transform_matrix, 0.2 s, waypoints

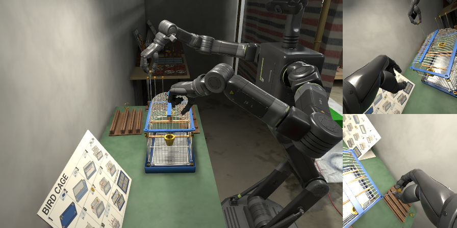R 614 -115 396, 2 -3 -100, 91 41 1, 7, tips 15 35 125, 24 56 125, 6 58 126, -10 43 56, -22 41 51. L 485 291 376, 26 -22 -94, -72 60 -34, 17, tips 15 -24 125, 15 -69 125, 7 -43 74, -10 -40 66, -21 -39 59. Base. Camera 507 1102 752, 0 -90 -44, -100 1 -2
right matrix: -0.411 0.911 0.023 0.614 0.911 0.411 -0.030 -0.115 -0.037 0.009 -0.999 0.396; gripper: 0.007; thumb: 0.015 0.035 0.125; index: 0.024 0.056 0.125; middle: 0.006 0.058 0.126; ring: -0.010 0.043 0.056; little: -0.022 0.041 0.051
left matrix: -0.638 -0.723 0.265 0.485 -0.770 0.600 -0.218 0.291 -0.001 -0.343 -0.939 0.376; gripper: 0.017; thumb: 0.015 -0.024 0.125; index: 0.015 -0.069 0.125; middle: 0.007 -0.043 0.074; ring: -0.010 -0.040 0.066; little: -0.021 -0.039 0.059
base: 0.000 0.000 0.000

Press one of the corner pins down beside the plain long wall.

right matrix: -0.410 0.912 0.008 0.618 0.912 0.410 -0.013 -0.119 -0.015 0.002 -1.000 0.352; gripper: 0.000; thumb: 0.015 0.048 0.121; index: 0.023 0.051 0.123; middle: 0.006 0.049 0.122; ring: -0.011 0.042 0.056; little: -0.021 0.041 0.051
left matrix: -0.638 -0.723 0.265 0.486 -0.770 0.600 -0.217 0.290 -0.002 -0.342 -0.940 0.376; ring: -0.010 -0.041 0.066; little: -0.021 -0.040 0.059
